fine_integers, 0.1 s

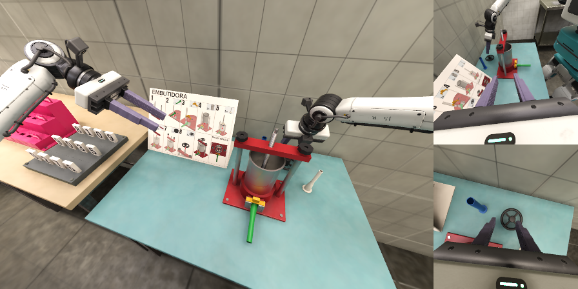R 603 -297 124, 35 -6 -93, -18 -98 -1, 57. L 499 182 328, -7 -82 -57, -100 9 0, 45. Base. Camera 153 2 561, 73 2 -68, 3 -100 0
60299,-29727,12355,30519,-2834,5644,5714,49890,18198,32764,15598,-16971,8109,4510,0,0,0

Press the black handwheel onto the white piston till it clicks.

60990,-31829,9530,30497,-1466,6492,5714,49892,18187,32762,15599,-16973,8100,4510,5,-2,0
